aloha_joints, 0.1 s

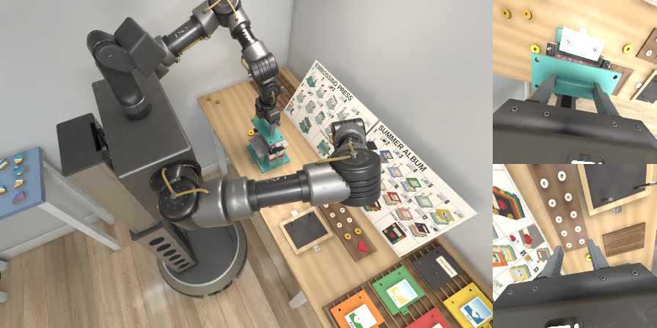R joints 105 26 -125 90 -61 13 70, 571 -257 154, 0 0 -100, -99 12 0, 46. L joints 113 5 -120 107 -56 15 12, 470 56 206, 0 -1 -100, 4 -100 1, 67. Torso joints 783. Base. Camera 97 -557 1027, 22 50 -84, 89 -45 -4
[1.978, 0.082, -2.095, 1.864, -0.986, 0.256, 0.215, 0.61, 1.826, 0.460, -2.186, 1.569, -1.072, 0.234, 1.216, 0.42, 0.783, 0.000, 0.000, 0.000]

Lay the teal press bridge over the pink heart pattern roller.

[1.963, 0.071, -2.104, 1.862, -0.981, 0.238, 0.180, 0.52, 1.827, 0.461, -2.185, 1.572, -1.072, 0.232, 1.218, 0.42, 0.783, 0.000, 0.000, 0.000]
